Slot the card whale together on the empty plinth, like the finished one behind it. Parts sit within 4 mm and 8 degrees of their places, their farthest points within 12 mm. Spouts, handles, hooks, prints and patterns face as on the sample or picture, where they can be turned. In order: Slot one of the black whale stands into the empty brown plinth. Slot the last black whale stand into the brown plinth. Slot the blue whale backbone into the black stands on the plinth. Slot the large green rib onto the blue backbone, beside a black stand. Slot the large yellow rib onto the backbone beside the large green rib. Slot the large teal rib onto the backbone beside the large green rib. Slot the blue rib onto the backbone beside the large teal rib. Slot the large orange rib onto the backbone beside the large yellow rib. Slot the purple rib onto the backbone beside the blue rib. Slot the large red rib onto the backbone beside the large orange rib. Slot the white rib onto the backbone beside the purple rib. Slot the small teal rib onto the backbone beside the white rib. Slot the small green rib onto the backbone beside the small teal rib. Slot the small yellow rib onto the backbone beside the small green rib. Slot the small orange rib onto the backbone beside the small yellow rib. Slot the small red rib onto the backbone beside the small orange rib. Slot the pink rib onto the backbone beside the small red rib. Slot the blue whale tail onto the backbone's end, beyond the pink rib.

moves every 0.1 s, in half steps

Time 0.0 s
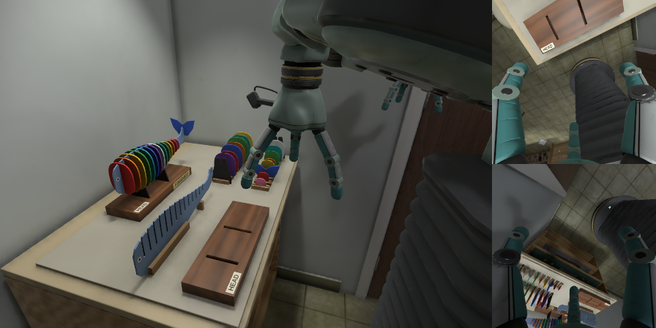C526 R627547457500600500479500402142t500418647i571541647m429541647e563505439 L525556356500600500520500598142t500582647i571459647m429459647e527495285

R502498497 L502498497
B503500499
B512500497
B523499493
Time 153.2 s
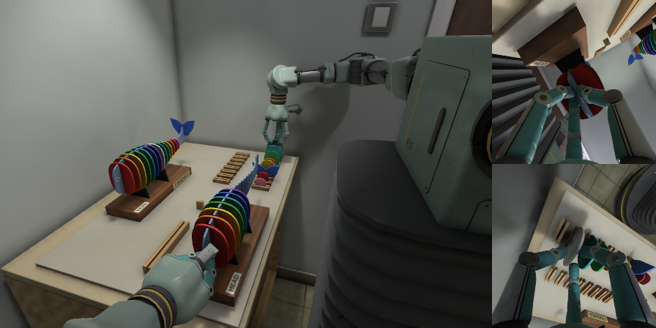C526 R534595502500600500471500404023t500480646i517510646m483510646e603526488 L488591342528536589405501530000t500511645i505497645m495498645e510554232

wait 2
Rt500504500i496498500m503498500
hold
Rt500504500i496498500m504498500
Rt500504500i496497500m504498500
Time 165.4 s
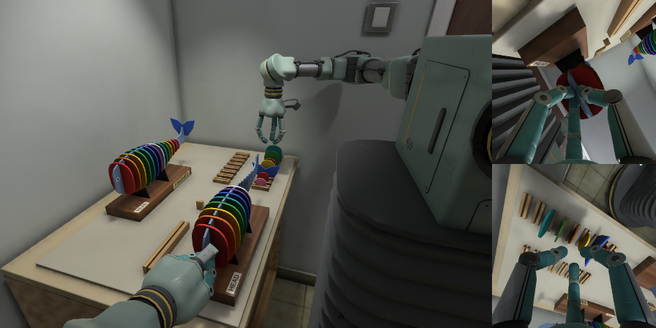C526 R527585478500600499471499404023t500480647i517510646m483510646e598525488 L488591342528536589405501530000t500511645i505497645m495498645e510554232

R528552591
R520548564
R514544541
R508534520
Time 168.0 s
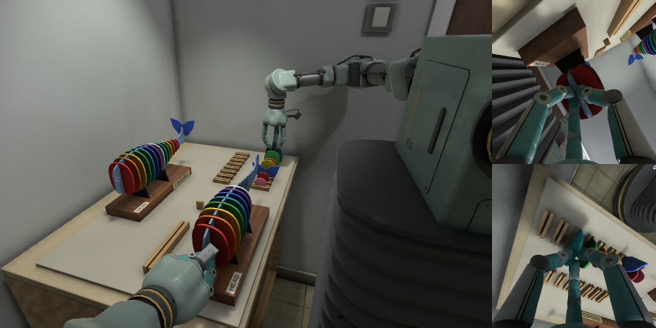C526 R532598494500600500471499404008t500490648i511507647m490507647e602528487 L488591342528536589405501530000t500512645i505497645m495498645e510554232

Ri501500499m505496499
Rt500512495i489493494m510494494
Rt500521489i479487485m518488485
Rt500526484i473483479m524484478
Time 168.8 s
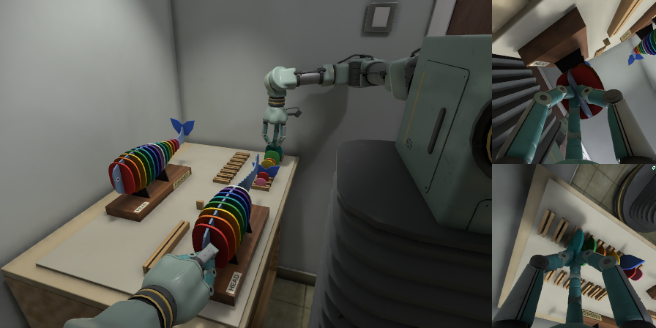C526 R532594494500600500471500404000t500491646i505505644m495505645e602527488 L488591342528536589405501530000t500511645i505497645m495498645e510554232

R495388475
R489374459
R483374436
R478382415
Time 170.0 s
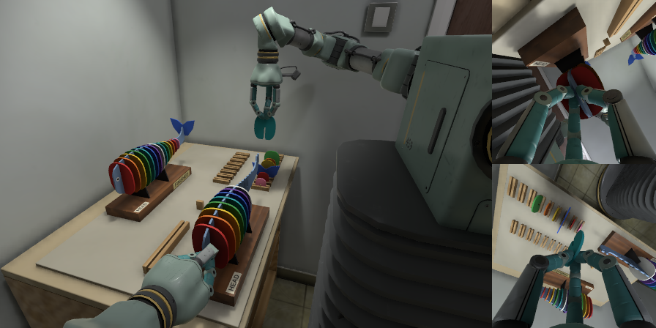C526 R518555449500600500471500404000t500491646i505505644m495505645e577512484 L488591342528536589405501530000t500512645i505497645m495498645e510554232

R460482355
R460482355
R460484355
R463484354
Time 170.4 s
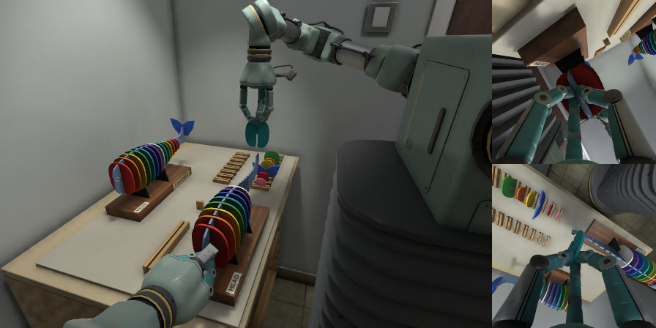C526 R511553426500600500471500404000t500491646i505505644m495505645e559505476 L488591342528536589405501530000t500512645i505497645m495498645e510554232

R462486356
R462488356
R461496361
R465506370e405494405
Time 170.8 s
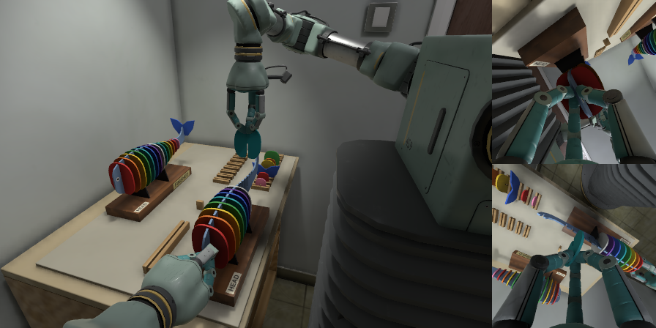C526 R505551403500600500471500404000t500491646i505505644m495505645e542500462 L488591342528536589405501530000t500512645i505497645m495498645e510554232

R472518392e422510419
R482528423e444524443
R490530454
R496524481
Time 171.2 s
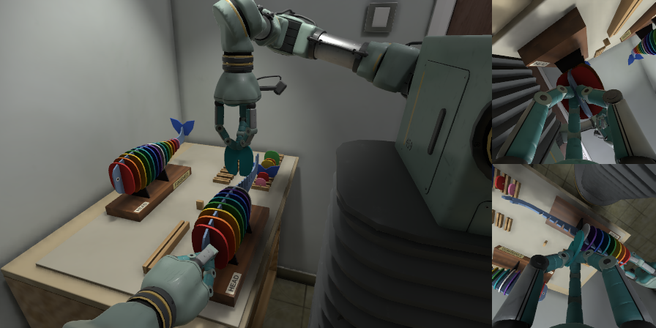C526 R500555388500600500471500404000t500491646i505505644m495505645e531501451 L488591341528536589405501530000t500512645i505497645m495498645e510554232

R502514494
R503506499
hold
hold
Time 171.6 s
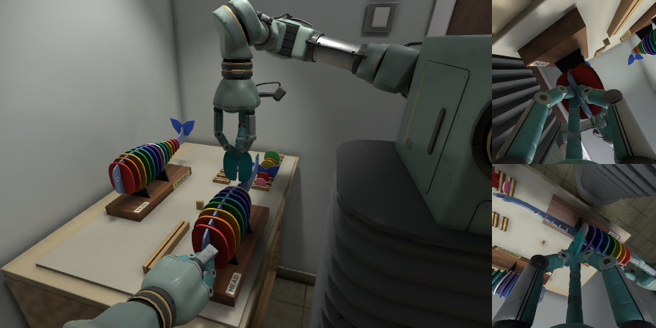C526 R500557387500600500471500404000t500491646i505505644m495505645e530503451 L488591341528536589405501530000t500512645i505497645m495498645e510554232

hold
hold
R503498502
R504498505
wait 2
R503498502
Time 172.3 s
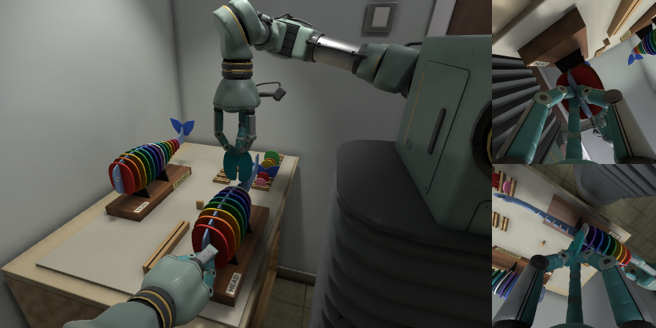C526 R500557388500600500471500404000t500491646i505505644m495505645e531503451 L488591341528536589405501530000t500511645i505497645m495498645e510554232

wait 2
R503500499502500497500
R501504498504502493500
R501514498
R501526498
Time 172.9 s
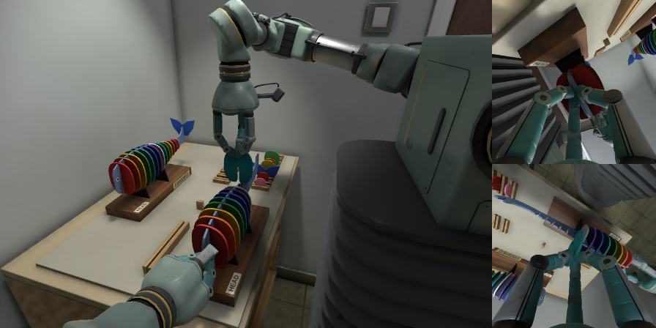C526 R500559387503600502471503404000t500491646i505505644m495505645e530503449 L488591341528536589405501530000t500511645i505497645m495498645e510554232

R503540499
R504550501
R503552502
R503552502
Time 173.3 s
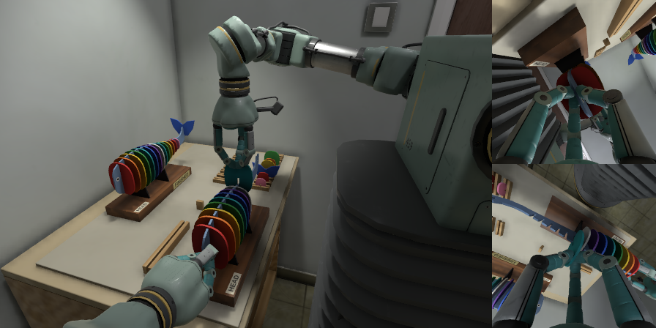C526 R500566387503600502470503405000t500491646i505505644m495505645e529507450 L488591341528536589405501530000t500512645i505497645m495498645e510554232

R503548502
R503542502
R503538502e498542503
R505534503
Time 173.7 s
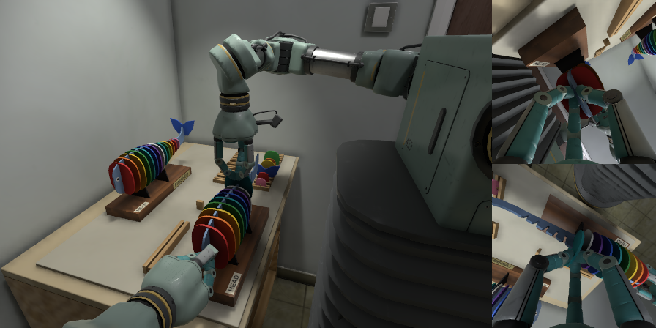C526 R500573387503600502470503404000t500491646i505505644m495505645e528513450 L488591341528536589405501530000t500512645i505497645m495498645e510554232

R503524502
hold
hold
hold
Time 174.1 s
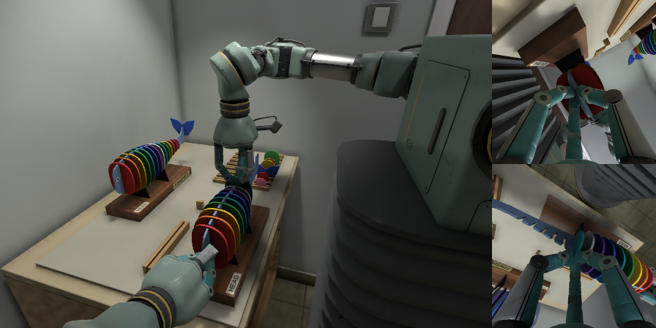C526 R500575387503600502470503405000t500491646i505505644m495505645e528516450 L488591341528536589405501530000t500512645i505497645m495498645e510554232

R503500502
hold
Rt500512494i488492492m513491491
R503498502t500500499i499500500m501500500
R502496501t500499500i501501500m499501500
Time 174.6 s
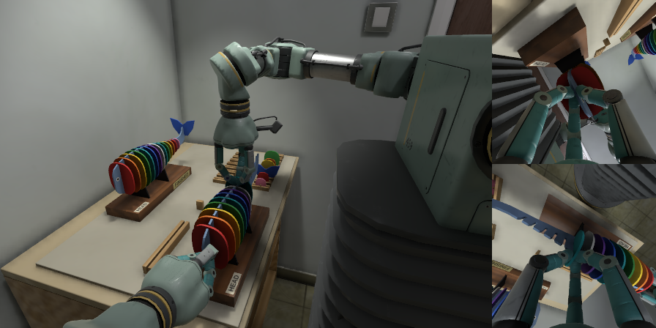C526 R500575387503600502470503405002t500490647i506506645m494506646e528516450 L488591341528536589405501530000t500512645i505497645m495498645e510554232

R502494501t500498500i502501500m498501500
R503490499t500497499i503501499m497501499
R502482497499500502500t500492499i507503500m493503499
R503474492498498503500t500491499i508503501m491503500
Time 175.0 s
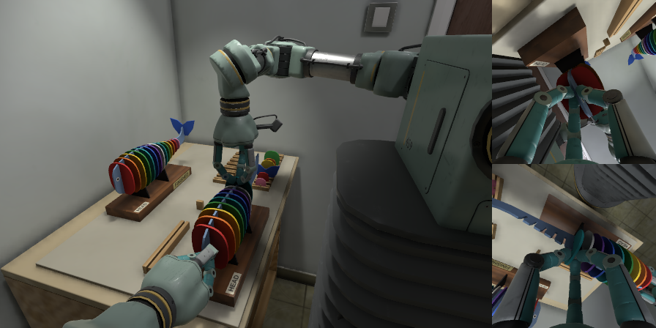C526 R500574387503600502470502405013t500484646i511508645m490508645e528515450 L488591341528536589405501530000t500512645i505497645m495498645e510554232

R502472487t500494500i507502502m492502501
R500476483498498503500
R499484480498500503500
R498494482498500503500i501500501
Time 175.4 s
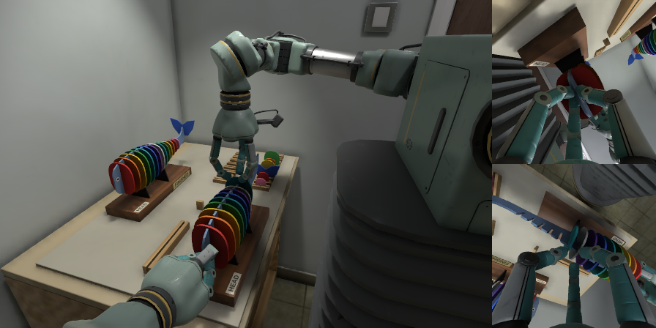C526 R500571384501600501471501404022t500480646i516510646m484510646e527513449 L488591341528536589405501530000t500512645i505497645m495498645e510554232

R501508488i501500500
R501520496499500502500i501500500
R503528499
R502528501
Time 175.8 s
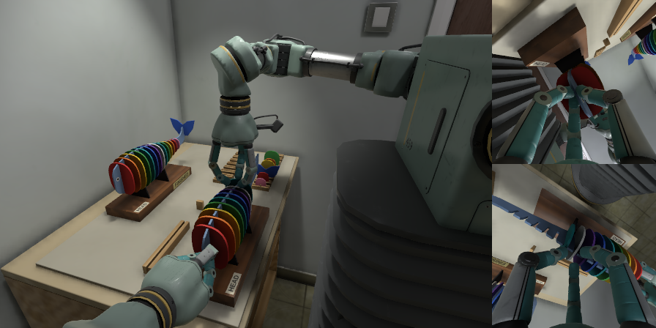C526 R499573383500600500471500404023t500481646i517510646m483510646e526515448 L488591341528536589405501530000t500512645i505497645m495498645e510554232

R503526502t500500501
R502520501
hold
R504494501t500499501
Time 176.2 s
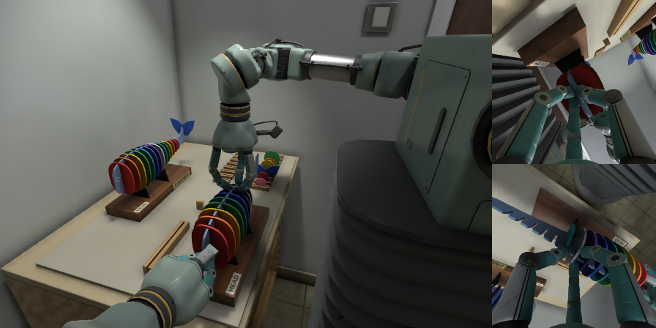C526 R499576383500600500471500404023t500480646i517510646m483510646e526517448 L488591341528536589405501530000t500512645i505497645m495498645e510554232

R504468501
R506440506e505464503
R507412514
R513408535t500501499
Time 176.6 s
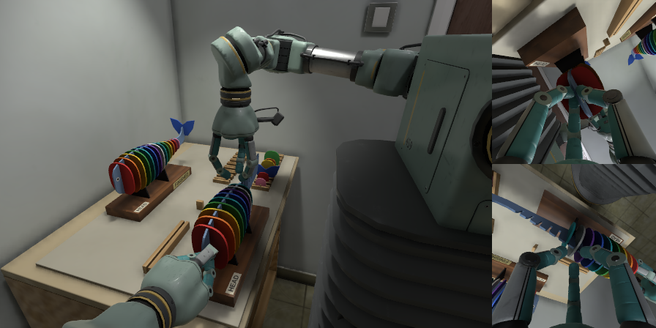C526 R500569383500600500471500404023t500480647i517510646m483510646e527512448 L488591341528536589405501530000t500511645i505497645m495498645e510554232

R521420562
R528446591
R536474618
R539498635e593522599
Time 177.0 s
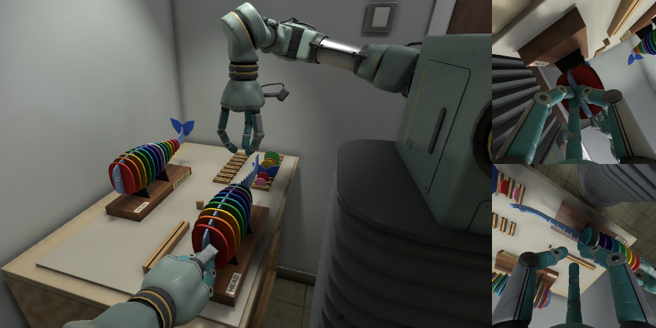C526 R504559398500600500471500404023t500481646i517510646m483510646e536505458 L488591341528536589405501530000t500511645i505497645m495498645e510554232

R543516640e598540595
R543530640
R541538639
R541544636
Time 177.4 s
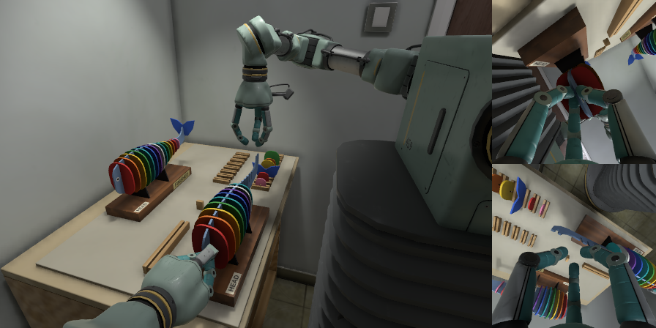C526 R510564420500600499471499404023t500481646i517510646m483510646e553511473 L488591342528536589405501530000t500511645i505497645m495498645e510554232

R541548636
R542552634
R542552634
R540554633
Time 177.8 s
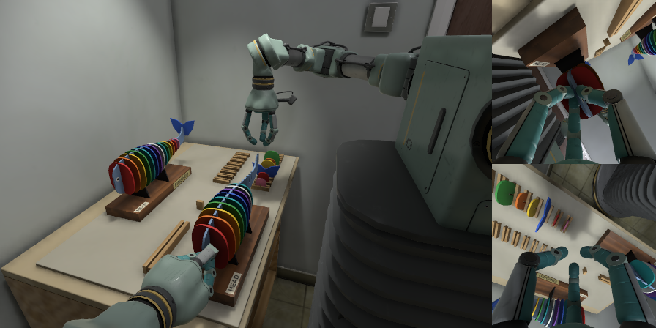C526 R516571439500600499471499404023t500481646i517510646m483510646e571519483 L488591342528536589405501530000t500511645i505497645m495498645e510554232

R540554633
R539554632
R540554633
R540558631
